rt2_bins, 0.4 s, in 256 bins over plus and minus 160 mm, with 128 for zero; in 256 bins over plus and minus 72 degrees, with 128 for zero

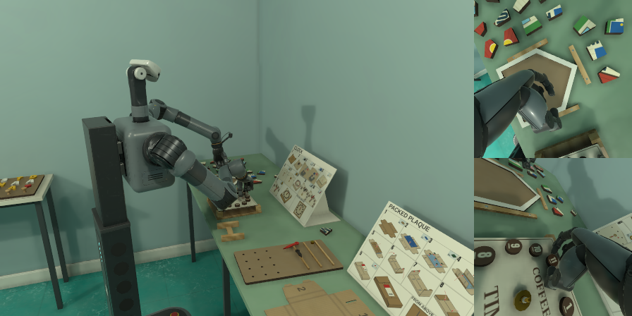R 579 120 41, 1 1 -100, 83 56 1, 15, tips 17 25 107, 26 68 109, 6 44 75, -13 41 66. L 601 355 108, 8 -70 -71, -8 -71 70, 14, tips 17 -25 107, 26 -68 109, 6 -44 74, -13 -40 67. Base. Camera -291 -1381 830, 46 83 -32, 87 -49 -2

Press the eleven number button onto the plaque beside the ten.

0 128 128 128 128 128 128 230 129 128 128 127 122 128 128 128 128 128 128 128 128 128 128 128 128 128 218 128 128 128 128 128 128 128 128 128 128 128 128 128 128 128
